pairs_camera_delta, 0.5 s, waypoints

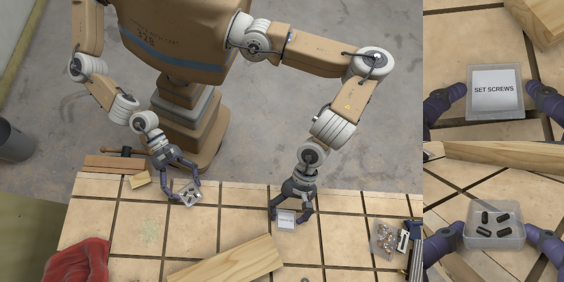R -73 145 708, 52 85 10, -81 53 -26, 54, tips 0 -35 146, 0 36 146. L 226 230 697, -12 87 48, -99 -13 -1, 60, tips 0 41 146, 0 -35 147. Camera 733, 6 -35 -93

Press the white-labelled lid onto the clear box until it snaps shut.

R: position x=+0 y=+0 z=+0 grip=-15 thumb thumb_x=+0 thumb_y=+14 thumb_z=-3 index index_x=+0 index_y=-21 index_z=-5 | L: position x=+0 y=+0 z=+0 grip=-10 thumb thumb_x=+0 thumb_y=+0 thumb_z=+0 index index_x=+0 index_y=+11 index_z=+0
